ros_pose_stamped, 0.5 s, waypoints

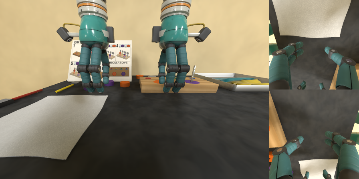R 434 -87 87, -1 0 -100, -100 -1 1, 59, tips 0 -39 146, 12 38 147, -12 38 147. L 433 93 87, -1 1 -100, 100 -1 -1, 59, tips 0 39 146, 12 -37 147, -12 -38 147. Base. Head 0 20. Camera 192 0 155, 94 0 -34, 0 -100 0
right_pose: {position: {x: 0.4338, y: -0.0875, z: 0.0870}, orientation: {x: 0.709, y: -0.705, z: -0.005, w: 0.004}}
right_gripper: {position: 0.0593}
right_thumb: {thumb_x: 0.0000, thumb_y: -0.0387, thumb_z: 0.1456}
right_index: {index_x: 0.0115, index_y: 0.0378, index_z: 0.1468}
right_middle: {middle_x: -0.0115, middle_y: 0.0378, middle_z: 0.1465}
left_pose: {position: {x: 0.4332, y: 0.0926, z: 0.0867}, orientation: {x: -0.712, y: -0.702, z: 0.001, w: 0.009}}
left_gripper: {position: 0.0591}
left_thumb: {thumb_x: 0.0000, thumb_y: 0.0385, thumb_z: 0.1455}
left_index: {index_x: 0.0115, index_y: -0.0375, index_z: 0.1468}
left_middle: {middle_x: -0.0115, middle_y: -0.0379, middle_z: 0.1468}
base: {forward: 0.0000, left: 0.0000, turn_left: 0.000}
head: {pan: 0.001, tilt: 0.350}

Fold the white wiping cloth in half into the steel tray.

right_pose: {position: {x: 0.4339, y: -0.0874, z: 0.0870}, orientation: {x: 0.709, y: -0.705, z: -0.005, w: 0.004}}
right_gripper: {position: 0.0596}
right_thumb: {thumb_x: 0.0000, thumb_y: -0.0389, thumb_z: 0.1457}
right_index: {index_x: 0.0115, index_y: 0.0379, index_z: 0.1468}
right_middle: {middle_x: -0.0115, middle_y: 0.0379, middle_z: 0.1465}
left_pose: {position: {x: 0.4334, y: 0.0927, z: 0.0866}, orientation: {x: -0.712, y: -0.702, z: 0.001, w: 0.009}}
left_gripper: {position: 0.0596}
left_thumb: {thumb_x: 0.0000, thumb_y: 0.0388, thumb_z: 0.1455}
left_index: {index_x: 0.0115, index_y: -0.0379, index_z: 0.1462}
left_middle: {middle_x: -0.0115, middle_y: -0.0382, middle_z: 0.1466}
base: {forward: -0.0066, left: 0.0737, turn_left: -0.002}
